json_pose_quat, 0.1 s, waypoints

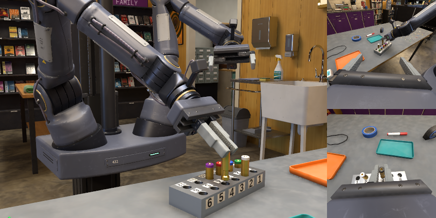R 602 -52 925, 79 12 -60, 14 -99 0, 15. L 341 231 1072, 65 -66 -36, -73 -69 -5, 110. Camera 1023 -489 1094, -81 56 -15, 57 82 -1
{"right": {"position": [0.602, -0.052, 0.925], "rotation": [0.033, -0.891, -0.064, -0.448], "gripper": 0.015}, "left": {"position": [0.341, 0.231, 1.072], "rotation": [0.204, 0.753, -0.340, 0.525], "gripper": 0.110}}

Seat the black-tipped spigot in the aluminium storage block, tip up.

{"right": {"position": [0.577, -0.081, 0.931], "rotation": [0.033, -0.890, -0.068, -0.450], "gripper": 0.000}, "left": {"position": [0.341, 0.230, 1.072]}}
